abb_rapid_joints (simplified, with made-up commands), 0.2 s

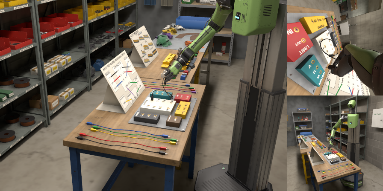R joints -41 45 103 -5 -12, 321 -385 928, 49 -43 -76, 69 72 4, 2, tips 14 34 124, 16 57 126, 7 45 62, -10 43 56. Torso joints 908. Base. Camera 1397 1280 1676, -44 -80 -40, -88 48 1
MoveAbsJ [-41.3,44.9,102.8,-5.1,-12.3], v10, fine, tool0;
g_MoveTo 2.3;
Set_thumb [14.3,34.1,124.5];
Set_index [15.8,57.3,125.5];
Set_middle [6.6,45.4,62.5];
Set_ring [-9.9,42.8,55.8];
Set_torso [908.2];
Set_base [0.0,0.0,0.0];

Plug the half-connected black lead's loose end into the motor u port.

MoveAbsJ [-38.0,40.0,98.9,-5.5,-14.3], v100, fine, tool0;
g_MoveTo 0.0;
Set_thumb [15.5,44.9,121.0];
Set_index [17.5,45.3,121.7];
Set_middle [6.6,44.6,63.1];
Set_ring [-9.9,42.8,55.7];
